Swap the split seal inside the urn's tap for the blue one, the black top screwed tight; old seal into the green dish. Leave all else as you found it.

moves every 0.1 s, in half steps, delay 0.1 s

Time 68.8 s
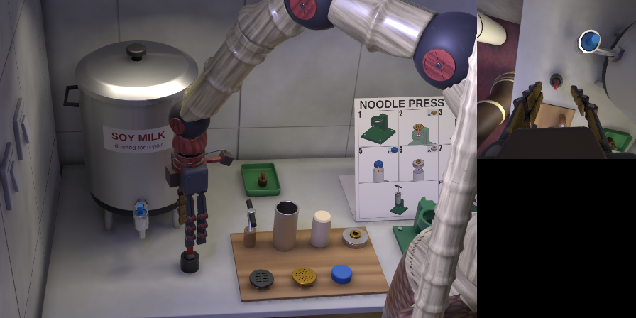C535 R484769567500600500460500592064e540617531

hold
hold
Re491502508
R504496498
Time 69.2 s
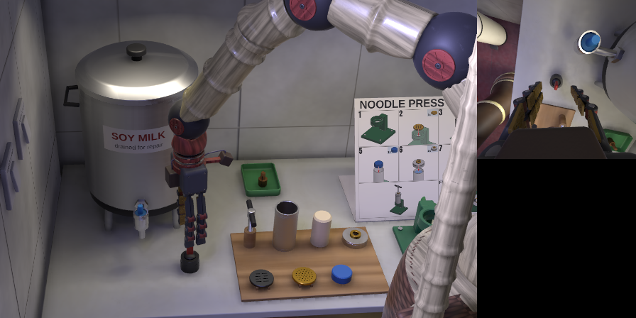C535 R484769567500600500460500592064e540617531

hold
R504498498
R504512498500498500500
R504530498500496500500
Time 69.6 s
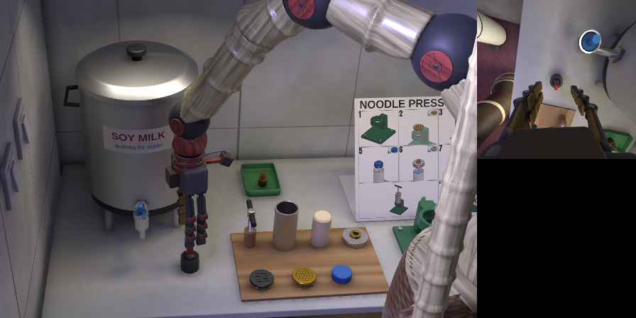C535 R484769567500600500460500592064e540617531

R506552499500496500500
R504566501500496500500
R503568500
R502560497
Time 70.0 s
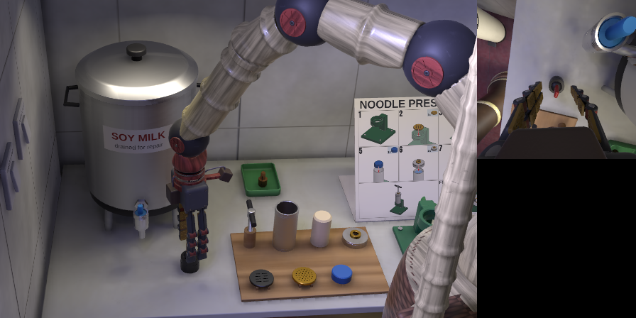C535 R485782567501600500457501590064e537625533

R504546498
R504532498
R504514498
hold
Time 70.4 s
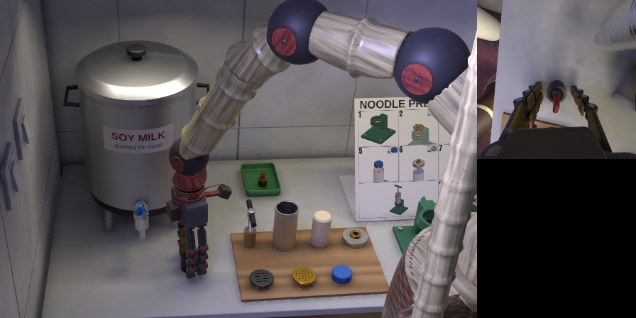C535 R485792567501600500457501590064e535635535

hold
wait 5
R503494500
hold
hold
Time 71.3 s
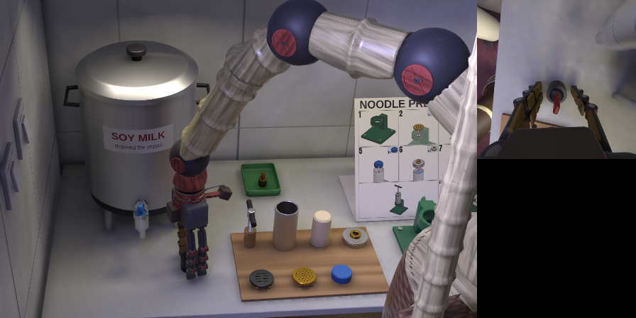C535 R485792567500600500457500590064e534635535

hold
R504496498500500500460
R504496498500500500460
R503496500500500500460
hold
R501496498500500503460
R502496497500500503460
